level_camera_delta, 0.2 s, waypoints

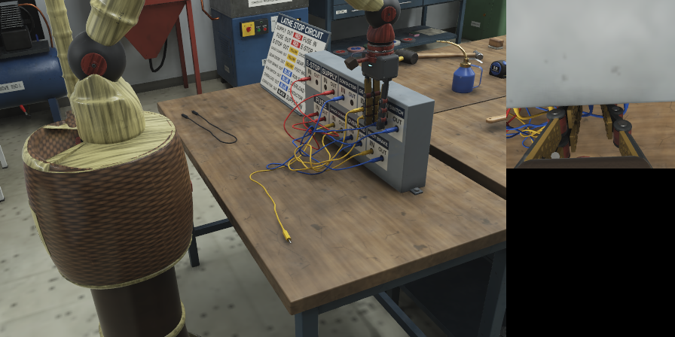R 290 528 1209, 0 100 0, 37 0 -93, 25. Base. Camera 716, -3 47 88, 100 7 0

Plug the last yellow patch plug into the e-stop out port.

R493486497500500500500 B500500500
